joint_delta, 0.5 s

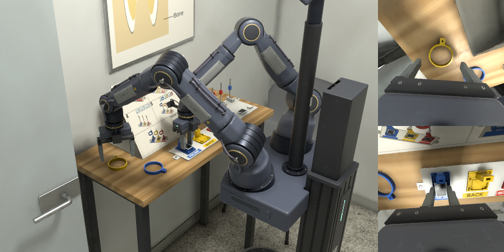R joints -45 53 -3 94 -17 48 56, 385 100 898, 0 0 -100, -1 -100 0, 30. L joints 9 37 -6 84 -19 55 -37, 521 339 911, 0 -1 -100, -55 -83 0, 100. Torso joints 522. Base. Camera -602 1306 1868, 55 -68 -50, -78 -63 0

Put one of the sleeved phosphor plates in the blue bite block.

R504501499498499501496471 L500500500500500500500500 B500500500
